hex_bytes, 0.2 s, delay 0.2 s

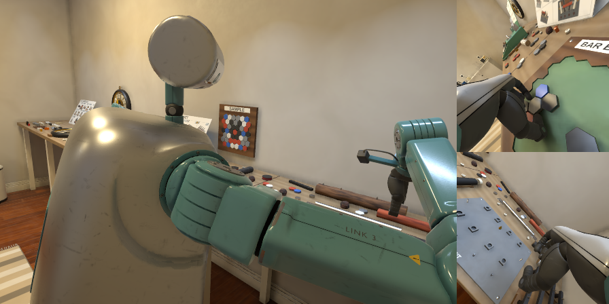R 397 257 577, 2 100 4, 56 -4 83, 23, tips 17 21 106, 16 73 107, 6 44 74. L -305 435 1290, -3 100 3, 72 5 -70, 23, tips 17 -20 107, 16 -72 108, 6 -44 64. Base. Camera 446, 1 22 97, 100 -5 0

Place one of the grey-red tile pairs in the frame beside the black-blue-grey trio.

800800800800800800C1C8008008008008008008008008008748B8663801807889C3B8037F47F380080080080080482C800800800
